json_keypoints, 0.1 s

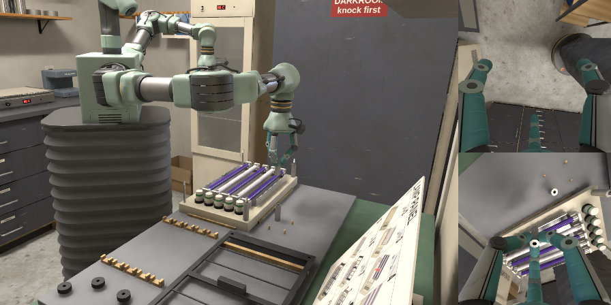R 514 -319 1016, 0 -1 -100, -98 17 -1, 11, tips 0 -13 146, 12 7 146, -11 6 146. L 394 377 1141, 0 0 -100, 0 -100 0, 142, tips 0 82 147, 71 -41 147, -71 -41 147. Base. Camera 173 -1279 1359, 19 93 -30, 98 -19 2
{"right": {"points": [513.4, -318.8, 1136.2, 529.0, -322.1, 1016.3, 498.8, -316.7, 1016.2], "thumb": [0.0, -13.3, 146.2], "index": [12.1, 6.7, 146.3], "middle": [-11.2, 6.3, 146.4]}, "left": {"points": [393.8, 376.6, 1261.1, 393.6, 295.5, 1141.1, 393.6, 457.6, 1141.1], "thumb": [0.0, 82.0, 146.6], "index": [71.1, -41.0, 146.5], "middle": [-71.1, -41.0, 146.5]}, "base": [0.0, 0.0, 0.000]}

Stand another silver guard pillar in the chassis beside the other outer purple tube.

{"right": {"points": [504.1, -243.5, 1136.5, 514.0, -245.3, 1016.5, 494.3, -241.9, 1016.5], "thumb": [0.0, -5.7, 142.8], "index": [3.3, 1.9, 141.4], "middle": [-1.2, 0.6, 140.5]}, "left": {"points": [393.8, 377.0, 1261.0, 393.6, 295.7, 1141.1, 393.6, 457.8, 1140.8]}}
